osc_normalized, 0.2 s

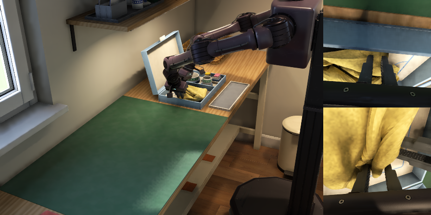R 608 -23 31, 24 34 -91, -5 94 34, 25. L 579 27 25, 1 -56 -83, 100 2 0, 13. Base. Camera -210 1775 954, 41 -79 -46, -89 -45 -2

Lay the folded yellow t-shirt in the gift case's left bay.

[0.006, 0.006, -0.005, 0.000, 0.000, 0.000, 0.54, 0.000, 0.000, 0.000, 0.000, 0.000, 0.000, 0.76, 0.000, 0.000, 0.000]
